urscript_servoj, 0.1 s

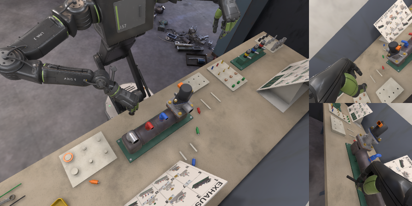R joints 80 71 -103 129 48 -38 27, 401 -195 104, 13 -3 -99, 68 73 7, 0, tips 15 37 125, 17 55 126, 7 44 67, -10 41 60, -21 40 54. L joints 87 58 -47 120 79 -102 45, 430 236 385, 0 0 -100, -99 17 0, 15, tips 15 -26 124, 15 -67 125, 7 -44 74, -10 -40 66, -21 -39 60. Torso joints 444. Base. Camera 769 -378 821, -40 35 -85, 58 81 6
servoj([1.3890, 1.2328, -1.7984, 2.2551, 0.8320, -0.6687, 0.4724]) # right
rq_move(255) # right
set_thumb([0.015, 0.037, 0.125]) # right
set_index([0.017, 0.055, 0.126]) # right
set_middle([0.007, 0.044, 0.067]) # right
set_ring([-0.010, 0.041, 0.060]) # right
set_little([-0.021, 0.040, 0.054]) # right
servoj([1.5126, 1.0037, -0.8156, 2.0876, 1.3856, -1.7808, 0.7918]) # left
rq_move(216) # left
set_thumb([0.015, -0.026, 0.124]) # left
set_index([0.015, -0.067, 0.125]) # left
set_middle([0.007, -0.044, 0.074]) # left
set_ring([-0.010, -0.040, 0.066]) # left
set_little([-0.021, -0.039, 0.060]) # left
set_torso([0.444])
set_base([0.000, 0.000, 0.0000])

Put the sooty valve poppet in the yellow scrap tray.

servoj([1.3894, 1.2365, -1.7997, 2.2536, 0.8353, -0.6641, 0.4672]) # right
set_thumb([0.016, 0.043, 0.124]) # right
set_index([0.017, 0.050, 0.124]) # right
set_ring([-0.010, 0.041, 0.059]) # right
set_little([-0.021, 0.041, 0.053]) # right
servoj([1.5158, 0.9983, -0.8178, 2.0875, 1.3841, -1.7845, 0.7957]) # left
rq_move(218) # left
set_ring([-0.010, -0.040, 0.065]) # left
set_little([-0.022, -0.039, 0.059]) # left
set_base([0.000, -0.007, 0.0000])
